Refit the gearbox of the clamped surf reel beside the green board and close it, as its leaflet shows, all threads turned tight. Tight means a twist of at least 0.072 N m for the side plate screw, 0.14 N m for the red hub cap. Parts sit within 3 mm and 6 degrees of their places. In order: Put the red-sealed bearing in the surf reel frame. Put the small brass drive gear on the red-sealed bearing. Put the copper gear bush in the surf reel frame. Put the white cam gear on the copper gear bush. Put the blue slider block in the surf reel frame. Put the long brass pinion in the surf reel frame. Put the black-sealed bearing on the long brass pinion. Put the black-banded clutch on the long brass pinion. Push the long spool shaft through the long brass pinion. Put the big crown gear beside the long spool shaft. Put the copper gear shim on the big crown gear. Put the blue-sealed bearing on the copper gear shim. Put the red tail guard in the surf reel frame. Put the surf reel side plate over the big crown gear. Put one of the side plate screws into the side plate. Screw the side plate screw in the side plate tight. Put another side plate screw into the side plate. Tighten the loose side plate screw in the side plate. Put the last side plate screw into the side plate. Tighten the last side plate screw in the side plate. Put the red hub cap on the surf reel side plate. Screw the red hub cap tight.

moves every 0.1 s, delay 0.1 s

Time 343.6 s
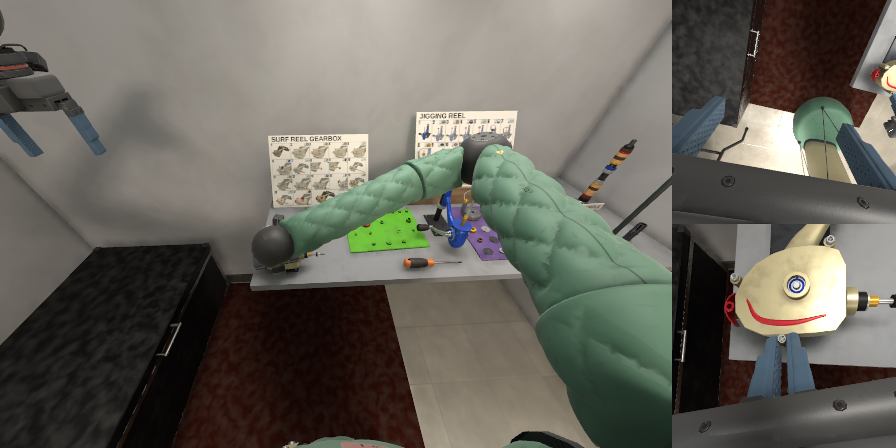C542 R459638360482584551596504528008e585563372 L368553360500600500600500506110e309534257 E496541

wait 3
R501502501
R501504501
R501505501
hold
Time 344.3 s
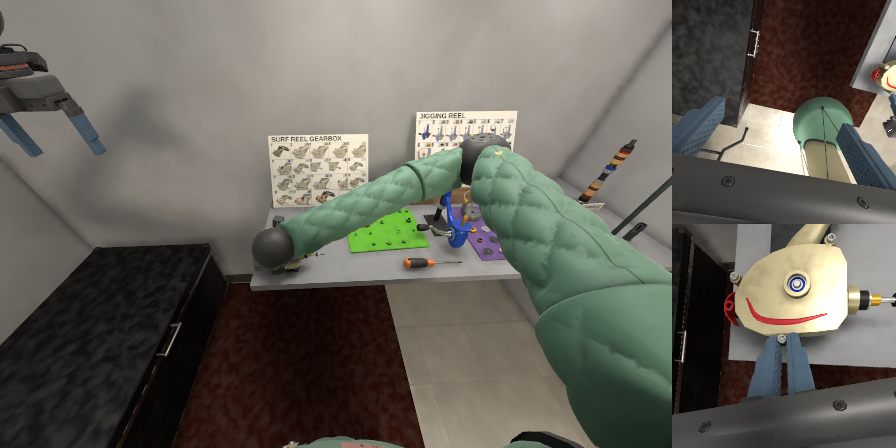C542 R459639360482584552596504528008e584563372 L368553360500600500600500506110e310534257 E496541

hold
hold
R501504501
R500505501
R500505501
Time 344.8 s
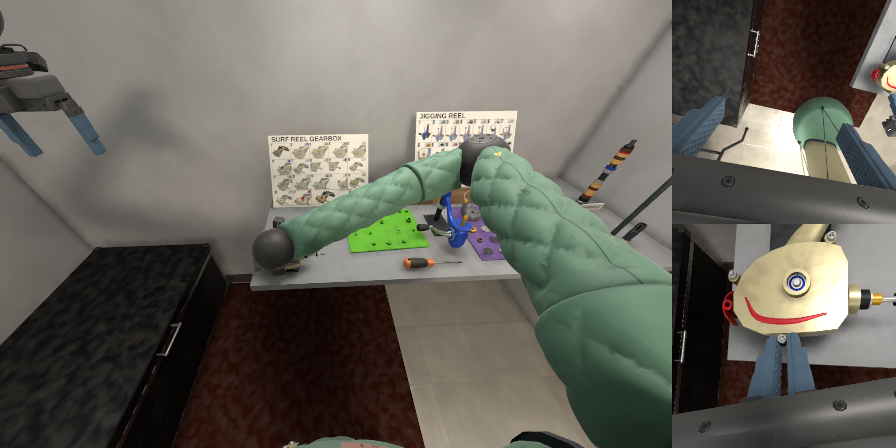C542 R459639360482584552596504528008e584564372 L368553360500600500600500506110e310534257 E496541

hold
hold
hold
R501501501500500500510
R501501501500500500508
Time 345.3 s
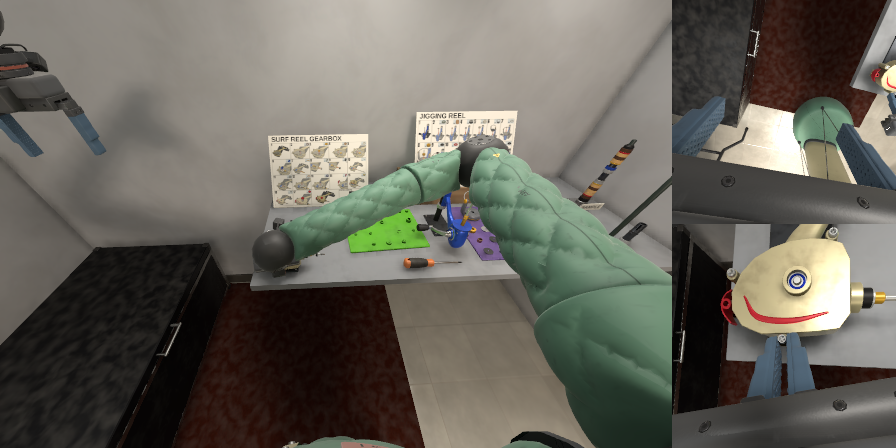C542 R459640360482584552596504528008e584565372 L368553360500600500600500506110e310534257 E496541

hold
hold
hold
hold
R501498499498498500500
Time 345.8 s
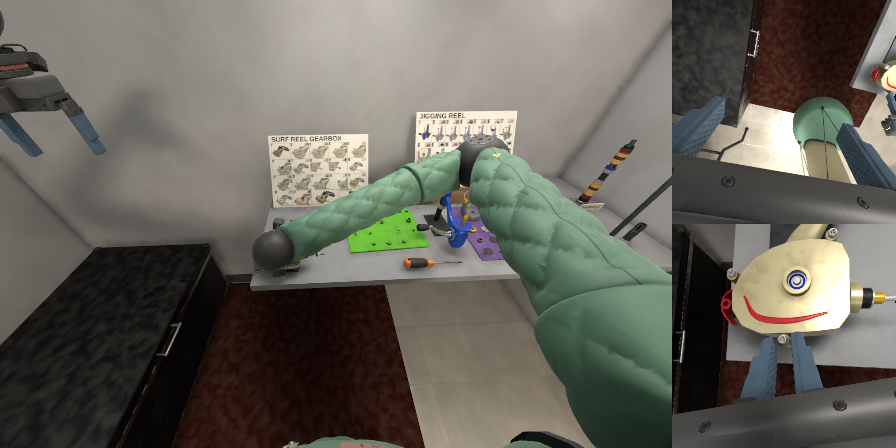C542 R459640360482584552596504528016e584564372 L368553360500600500600500506110e310534257 E496541

R502491497497494499500e504485500
R501487496493484497500
R499489497488471492500
R498492500484463489500
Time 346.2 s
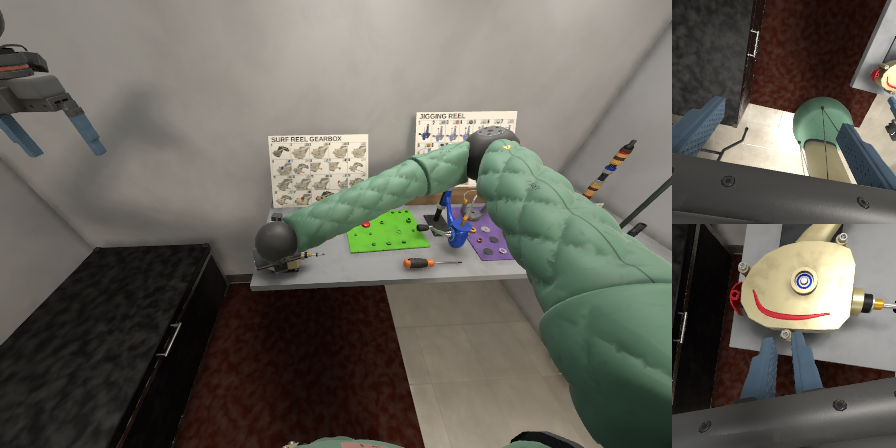C542 R459636358477588543591503542016e587560371 L368553360500600500600500506110e310534257 E496541

R498492505485461487500
R498492508487461485500e493474500
R500495507489460483500
R502499505491460481500
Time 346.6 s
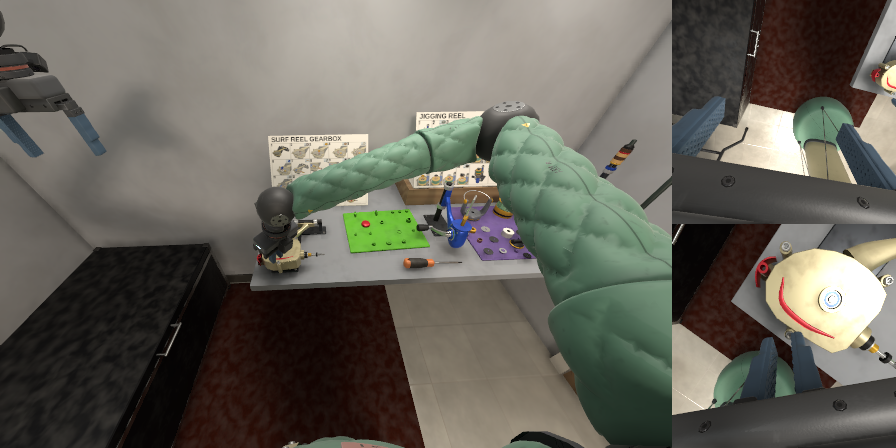C542 R458633360481597512556500583016e589547371 L368553360500600500600500506110e309534257 E496541

R503504504494465484500
R502511502497477489500
R502511501499488494500
R502506501
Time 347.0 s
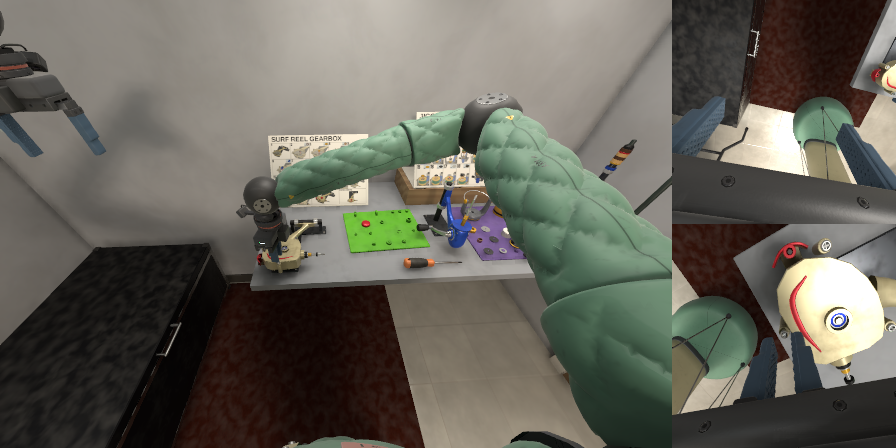C542 R458635361499600500516500599016e580544372 L368553360500600500600500506110e310534257 E496541

R501502501500499500500
hold
hold
hold
hold
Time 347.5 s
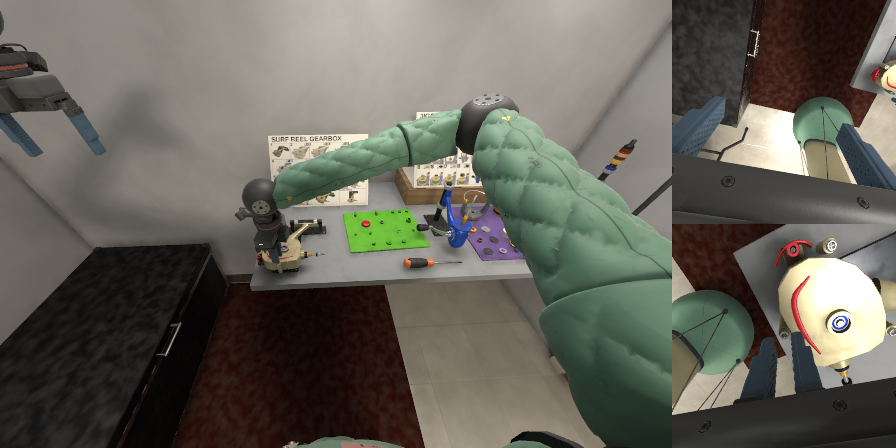C542 R458635361500600500514500599016e579544372 L368553360500600500600500506110e310534257 E496541

R501506501
R501510501
R501513501
R501511502
R501508501
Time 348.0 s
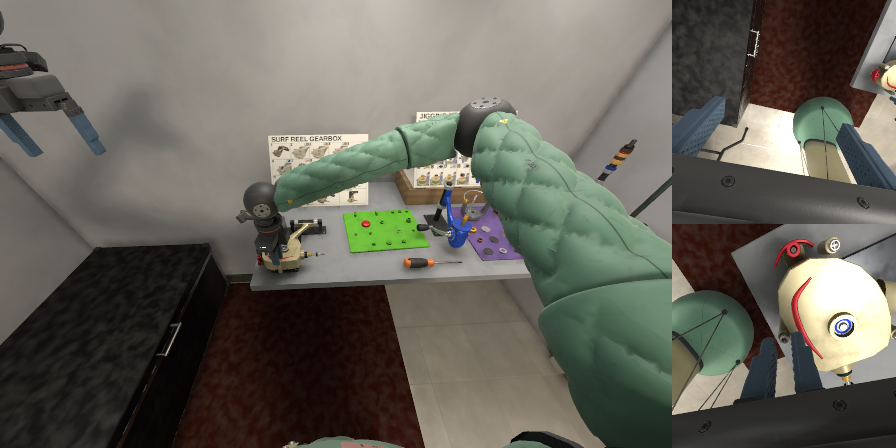C542 R458638361500600500514500599016e578546372 L368553360500600500600500506110e310534257 E496541

hold
hold
R501501501500500500484
hold
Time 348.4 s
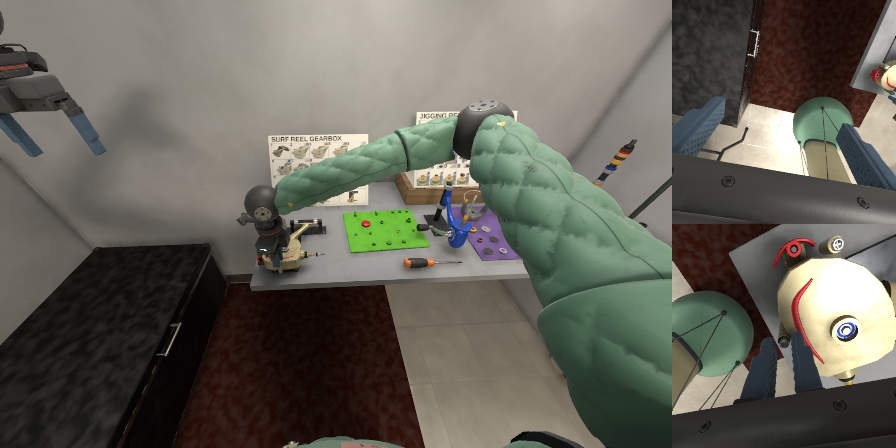C542 R459640361500600500515500599016e578547372 L368553360500600500600500506110e310534257 E496541

hold
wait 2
R501503501
hold
hold
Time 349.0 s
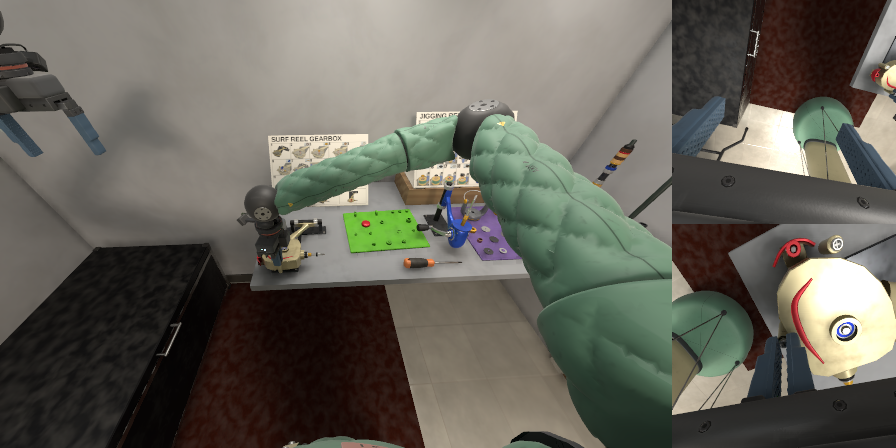C542 R459640361500600500515500599007e578547372 L368553360500600500600500506110e310534257 E496541

R501504501500522500500
R501504501500545500500e496497500
R501503501500556500500
R501503501500556500500
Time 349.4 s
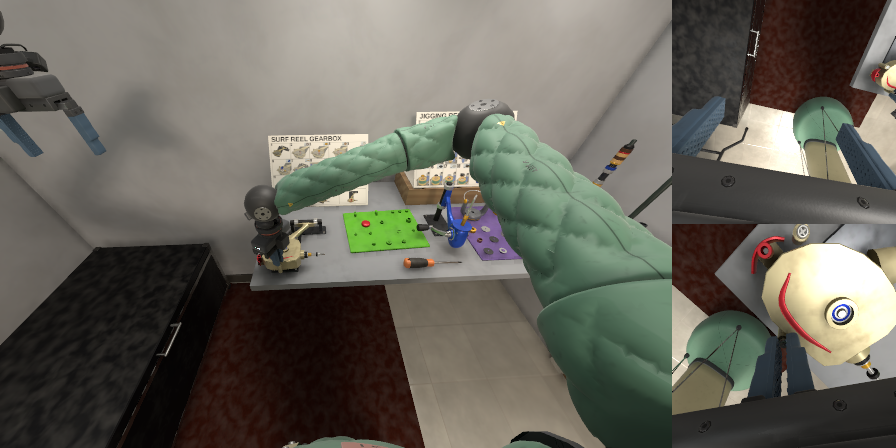C542 R458639361500600500552500585007e578547372 L368553360500600500600500506110e309534257 E496541

R501503501500556500500
R501503501500557500500e497498500
R501503501500558500500
R501503501500557500500
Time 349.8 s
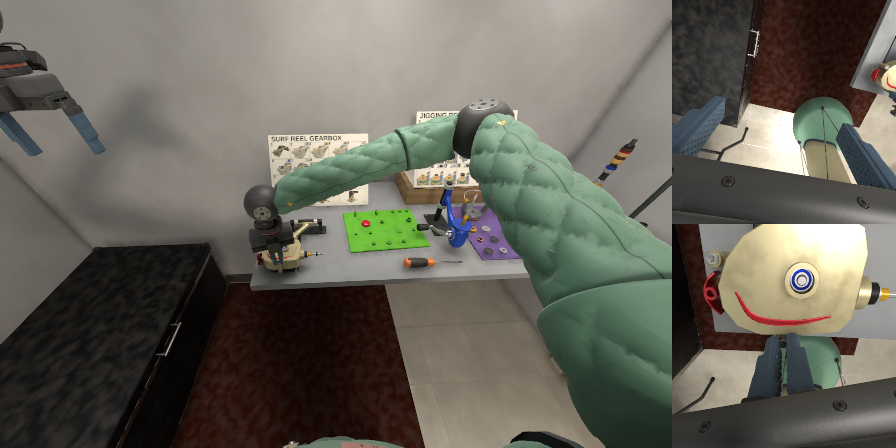C542 R458639361500600500597500523007e578546372 L368552360500600500600500506110e310534257 E496541

R501503501500557500500
R501503501500557500500e499499501
R501503501500558500500
R501503501500557500500e497498500
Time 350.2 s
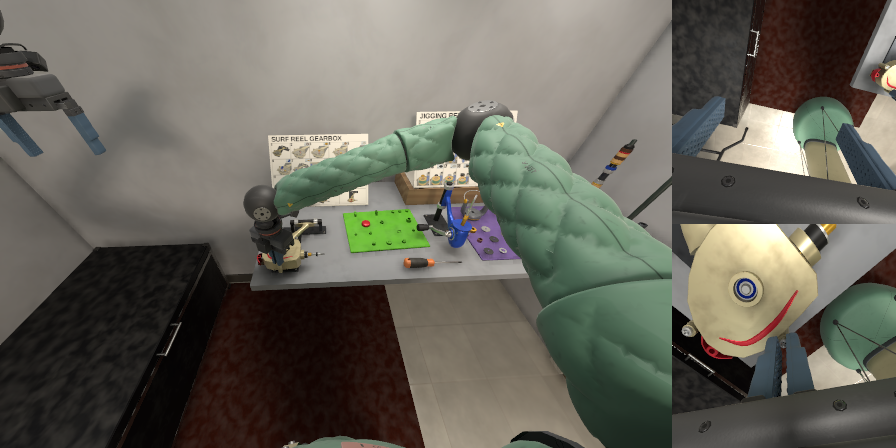C542 R458641361500600500584500446007e578549372 L368554360500600500600500506110e310535257 E496541

R501503501500557501500
R501503501500557500500
R501503501500558500500e497498500
R501503501500557500500
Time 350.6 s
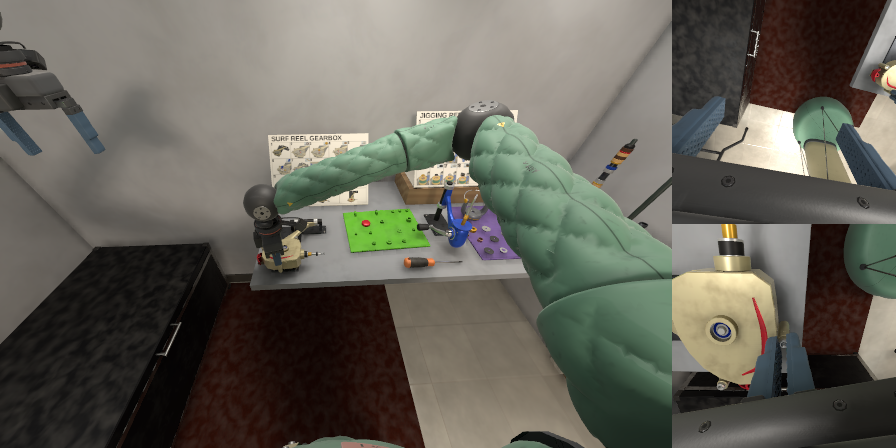C542 R458639361500600500520500402007e578548372 L368552360500600500600500506110e310534257 E496541

R501502501500557500500
R501502501500557500500
R501502501500558500500
R501502501500556500500e500499501
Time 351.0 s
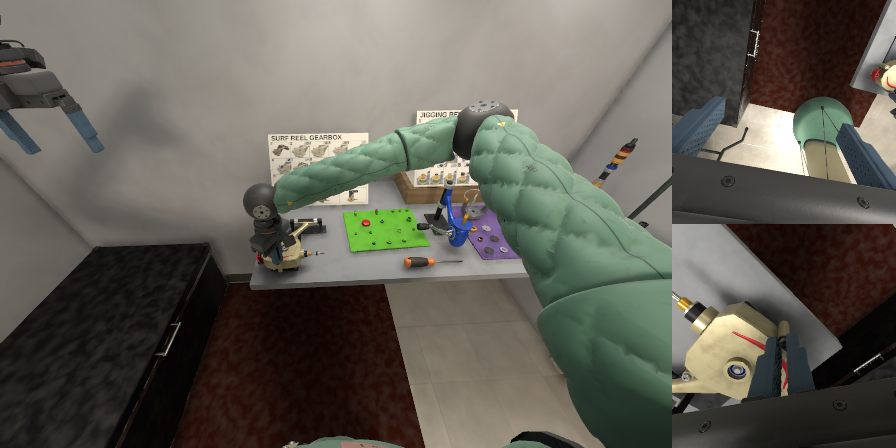C542 R458639361500600500442500418007e578547372 L368552360500600500600500506110e310534257 E496541

R501502501500557500500
R501502501500556500500e497496500
R501502501500556500500
R501502501500556500500
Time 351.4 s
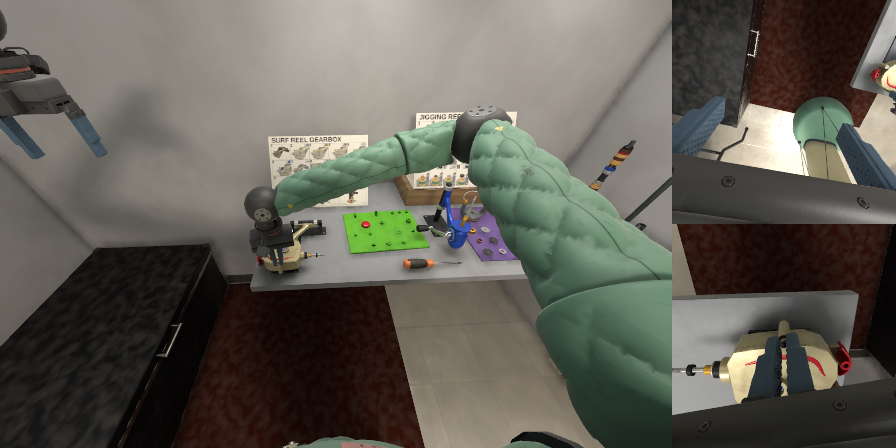C542 R458640361500600500401500486007e578549373 L368553360500600500600500506110e309534257 E496541

R501502501500555500500
R501502501500555500500e497499500
R501502501500556500500
R501502501500556500500
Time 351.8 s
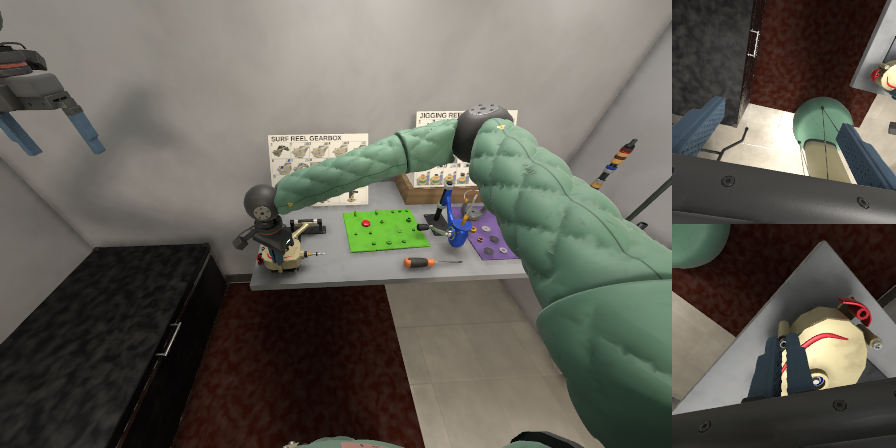C542 R458639361500600500421500561007e578549372 L368552360500600500600500506110e310534257 E496541

R501502501500536500510
R501502501500494500507
R501502500500459500500e496495500
R501501500500445500500
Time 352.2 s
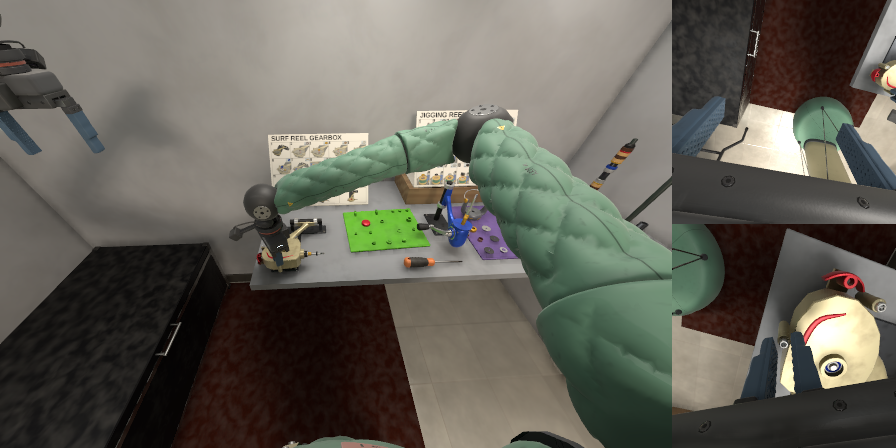C542 R459639361500600500437500578015e579549372 L368552360500600500600500506110e310534257 E496541

R500500501500443500500
R500502501500442500500e498498501
R501502501500443500500 Le498500495
R501501501500444500500e498495500
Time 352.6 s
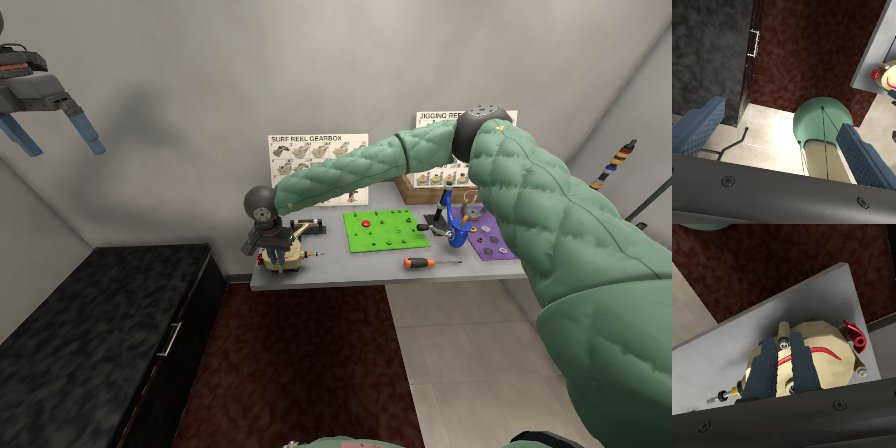C542 R458641361500600500400500508014e578551372 L368554360500600500600500506110e310536257 E496541

R501503501499444500500
R500499502499443500500
R501502501500444500500e497496500
R501502501500443501500
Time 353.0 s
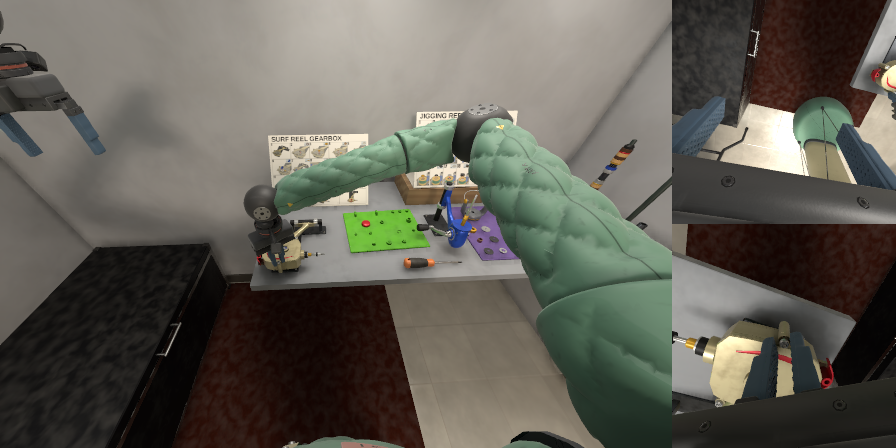C542 R459640361500600500425500434014e578549372 L368553360500600500600500506110e310535257 E496541

R501501501500443501500
R501502501500444500500e496496500
R501502501500444500500
R500501501500444500500
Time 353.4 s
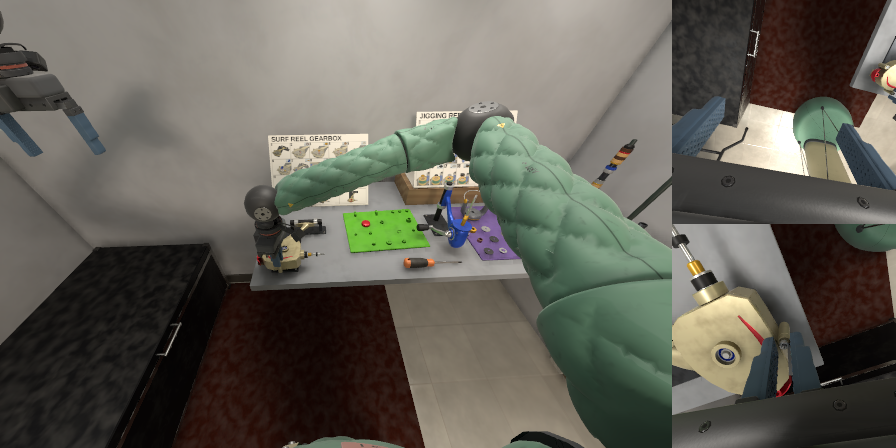C542 R458640361500600500497500400014e578548372 L368553360500600500600500506110e309535257 E496541

R501502501500443500500
R501501501500444500500e497496500
R501502501500443500500
R501501501500443500500
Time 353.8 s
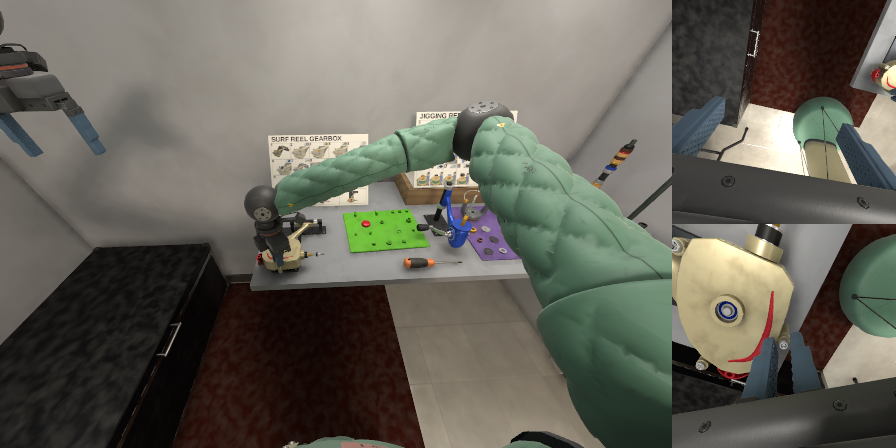C542 R458640361500600500570500428014e578548372 L368553360500600500600500506110e310535257 E496541

R501502501500443500500
R501501501500443500500e497496500
R501502501500443500500
R500501501500444500500
